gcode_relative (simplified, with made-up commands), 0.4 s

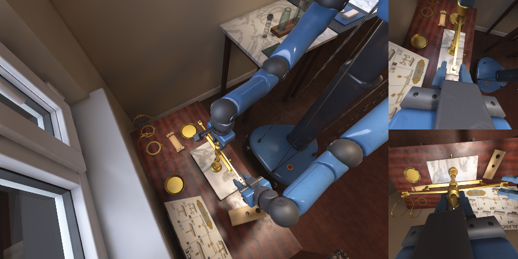R 708 -10 359, 0 0 -100, -12 99 0, 30. L 705 143 305, 2 -67 -74, -100 -3 0, 32. Base. Camera 909 241 1054, -18 -45 -88, -87 48 -6

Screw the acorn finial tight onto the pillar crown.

T1 G91 G1 X0.4 Y0.1 Z0.5 A0.0 B0.0 C0.0 S20.6
T2 G91 G1 X0.0 Y0.0 Z0.0 A0.0 B0.0 C0.0 S0.4
